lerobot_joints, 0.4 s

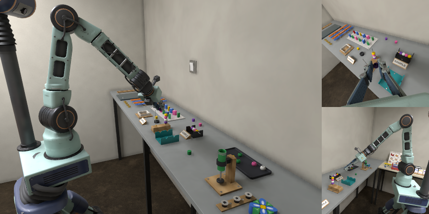R joints -17 8 -33 131 87 36 61, 535 28 176, 64 39 -66, 53 -85 1, 19. Torso joints 320. Base. Camera -106 -868 516, 56 77 -30, 80 -59 -3
{"j1.pos": -17.1, "j2.pos": 7.9, "j3.pos": -32.8, "j4.pos": 131.3, "j5.pos": 86.9, "j6.pos": 36.4, "j7.pos": 61.1, "grip.pos": 13, "t1.pos": 320.0, "forward.pos": 0.0, "left.pos": 0.0, "turn_left.pos": 0.0}

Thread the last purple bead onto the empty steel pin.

{"j1.pos": -17.3, "j2.pos": 8.8, "j3.pos": -30.8, "j4.pos": 133.5, "j5.pos": 89.5, "j6.pos": 40.8, "j7.pos": 54.2, "grip.pos": 10, "t1.pos": 320.0, "forward.pos": 0.1, "left.pos": 0.2, "turn_left.pos": 0.0}
